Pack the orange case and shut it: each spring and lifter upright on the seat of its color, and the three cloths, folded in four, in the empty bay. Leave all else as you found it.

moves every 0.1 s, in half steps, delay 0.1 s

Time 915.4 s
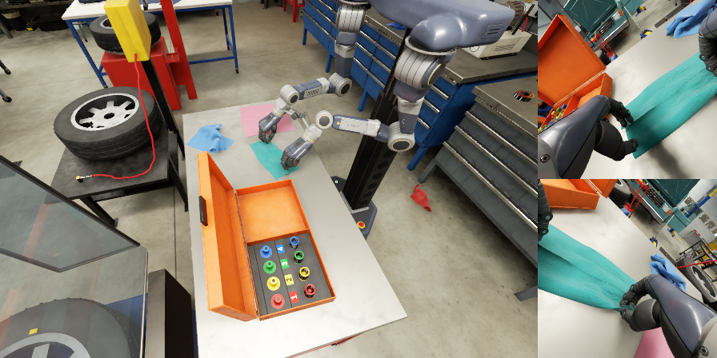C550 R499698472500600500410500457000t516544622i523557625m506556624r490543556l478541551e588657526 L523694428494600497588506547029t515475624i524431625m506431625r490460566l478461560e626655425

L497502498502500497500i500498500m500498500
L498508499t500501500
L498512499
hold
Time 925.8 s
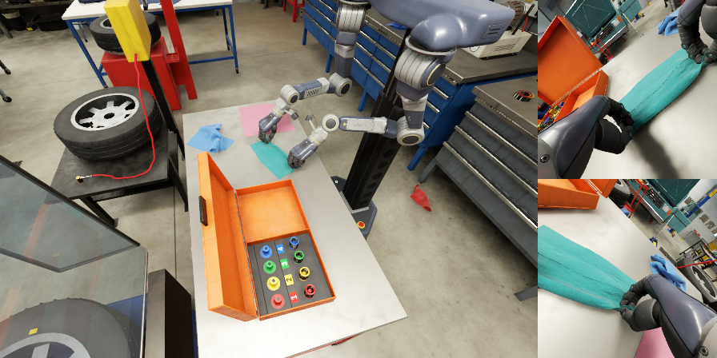C550 R499698472500600500410500457000t516544622i523557625m506556624r490543556l478541551e588657526 L530699432490599495589511545000t516452618i523438624m506446621r490460561l479460555e636651430

Li499511497m500503499l500500498
L509508505t501489495m500504499r500499497l500500498
Li498512497m500505499l500499498
L508510503t501488495i498513497r500499498
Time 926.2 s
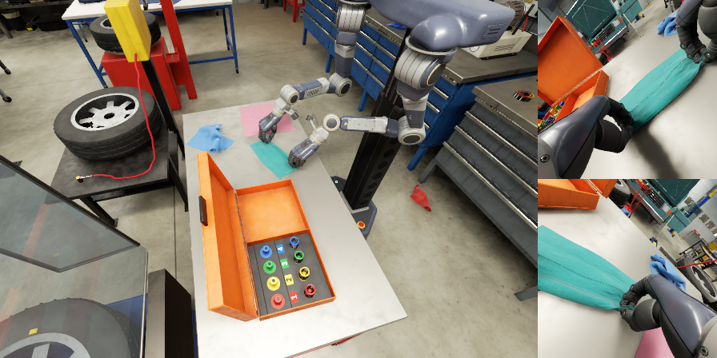C550 R499698472500600500410500457000t516544622i523557625m506556624r490543556l478541551e588657526 L530699432490599495589511545000t517451619i524438624m506446621r490459558l479460553e637650430

Li498513496m499505498r500499498l500499499
Lt502487494i498513496m499505498l500499499
Lt502487494i498514496m499506498r499499499
Lr499498499
Lt502486494
Li497515495m500505498
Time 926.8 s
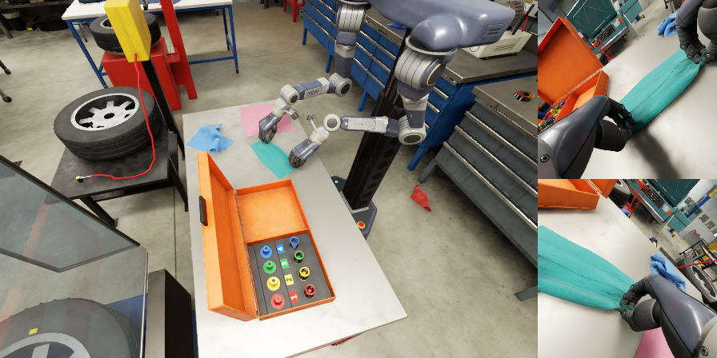C550 R499698472500600500410500457000t516544622i523557625m506556624r490543556l478541551e588657526 L531699432489599495589512545000t517450619i524439625m505449622r490458556l478459551e637650430

R500500500 Lm500505498
Lt502487494
Li497515495m500506497
R503494500 L506508502t502487493
R503488500 L505502504501502496500t502486493m500507497
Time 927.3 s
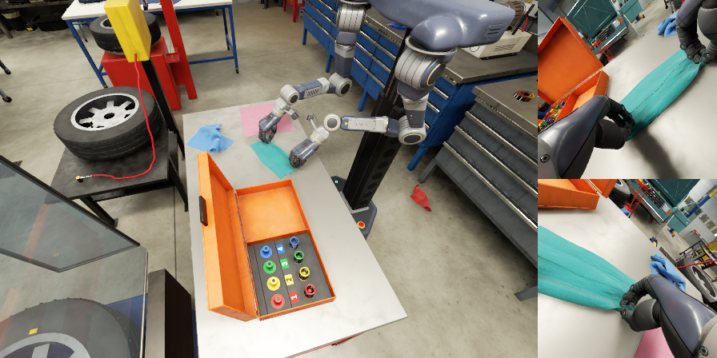C550 R499698472500600500410500457000t516544622i523557625m506556624r490543556l478541551e588657526 L531699432489599495589512545000t516448620i525441625m505449622r490457556l478459551e637650430

R503482500 L502492501502502494500
R502476501 L498480499i497514495
R503472500 L496472499501500496500t502485492
R503472500 L496472499501500496500
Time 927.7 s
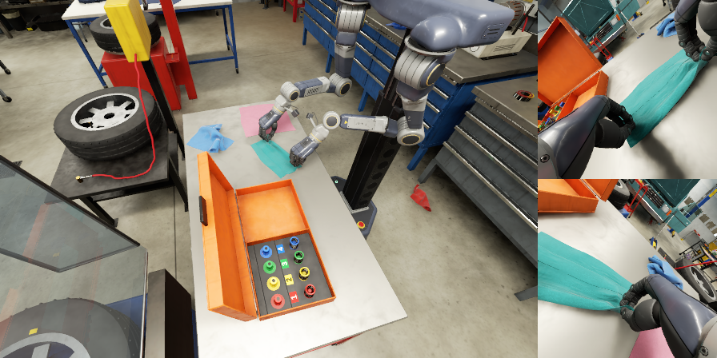C550 R500694472500600500410500457000t516544622i523557625m506556624r490543556l478541551e588657525 L530696432492600496589508544000t516447619i524446624m505451622r490457556l478459551e636651430

R503478500 L497476498501500496500m501506497
R503488500
L500496500
L502498501
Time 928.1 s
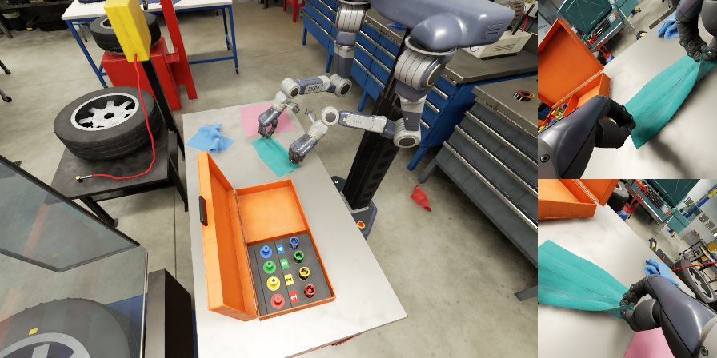C550 R500690472500600500410500457000t516544622i523557625m506556624r490543556l478541551e588657524 L530692432495600497590506544000t517447619i525445625m506451622r490457556l478459551e633652428

hold
Lt500490494i497509496m499504498r500500499l500499499
Lt499496497i498507498m499502500r500501501l500500501
L500500500t498509501i499500500m499495502r500502504l501501504
L498500499t497519504i500495502m499490504r500503507l501503507
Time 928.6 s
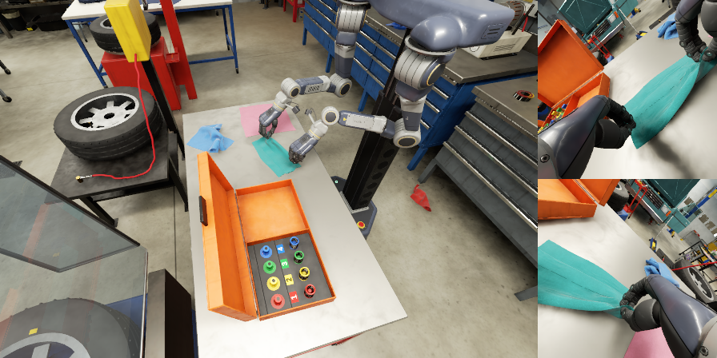C550 R500691472500600500410500457000t516544622i523557625m506556624r490543556l478541551e588657524 L530692432495600497590506544000t517448619i525445625m506451622r490457556l478458551e633652428

Lt497519504i501495502m500489504l500502504
L501500498t497519504i501493501m500488503
L500500497t499509501i500496500r500500502l500500502
L498500499501500498500t500506501i499495500m500495500r500500502
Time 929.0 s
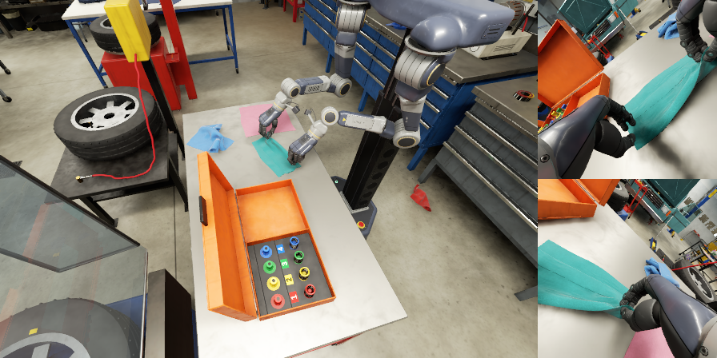C550 R500691472500600500410500457000t516544622i523557625m506556624r490543556l478541551e588657524 L529692432495600497590506544013t514467623i526439627m505439626r490460562l478461556e632652428

L498500499i499497500
Lt501504501i499495500m501495500r500500502l501500502
L500500500i499498499m501497499r500500502
L498500499t501505500i500495499m501495499
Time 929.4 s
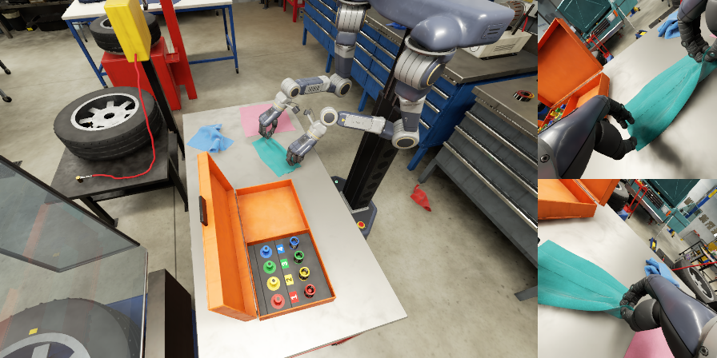C550 R500691472500600500410500457000t516544622i523557625m506556624r490543556l478541551e588657524 L529692432496600497590505544023t514472624i524434626m506434626r490460565l478461559e631653427

Lt501502500i500499499m500498499
L501500498t500505500i500495499m500495500
L501502498t500503500
L498502499t500505500i500494500m500495500
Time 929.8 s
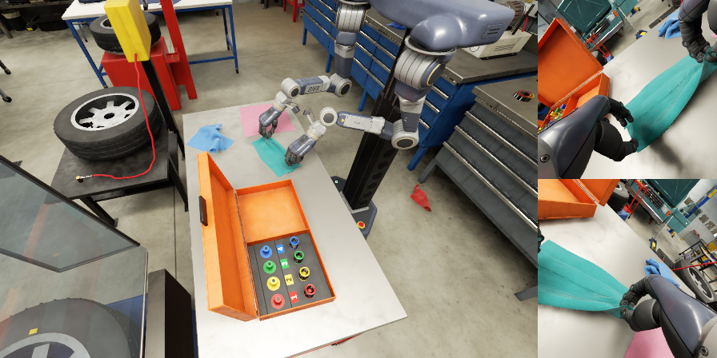C550 R500691472500600500410500457000t516544622i523557625m506556624r490543556l478541551e588657524 L528692431496600497590505544031t515476624i524430625m506430625r490460566l479461560e631653427

L498504499m500497500
L498510499503500500500t500505500i500496500m500496500
L498514499
L498514499t500503500i500497500m500497500
